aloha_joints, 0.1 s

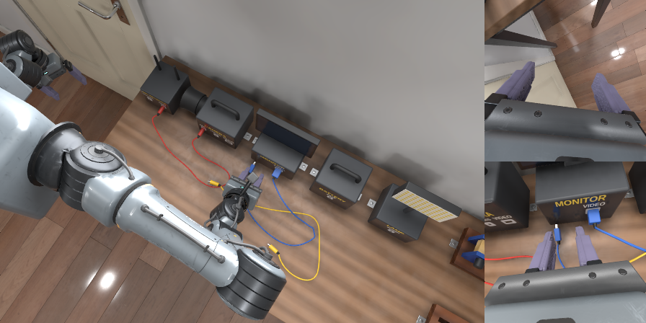R joints 44 96 -124 123 40 -17 -112, 289 -449 962, 74 4 -67, 6 -100 0, 35. L joints -28 -8 -1 134 40 -108 11, 253 206 957, 4 -33 -94, -79 57 -23, 94. Torso joints 647. Base. Camera 20 -575 2110, 24 15 -96, 50 -87 -1
[-0.492, -0.141, -0.016, 2.336, 0.697, -1.889, 0.193, 1.00, 0.769, 1.673, -2.164, 2.140, 0.696, -0.305, -1.959, 0.37, 0.647, 0.000, 0.000, 0.000]

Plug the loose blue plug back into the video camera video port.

[-0.493, -0.141, -0.016, 2.336, 0.697, -1.889, 0.193, 1.00, 0.772, 1.668, -2.136, 2.182, 0.616, -0.356, -1.968, 0.37, 0.647, 0.000, 0.000, 0.000]
